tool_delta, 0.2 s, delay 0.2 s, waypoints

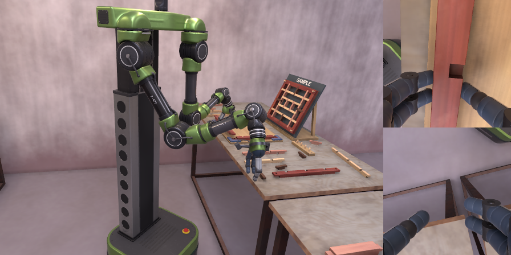R 269 529 951, 0 100 0, -7 0 100, 39, tips 0 -29 145, 12 27 147, -12 27 147. L 268 636 1813, -11 99 1, 97 10 22, 24, tips 0 21 145, 12 -21 147, -12 -21 147. Base. Camera 677, 2 34 94, 100 -5 0

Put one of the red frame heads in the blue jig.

R500500500500500501501t500500500i500500500m500500500 L489502499500500500485t500481493i500520492m500519493 B500500500
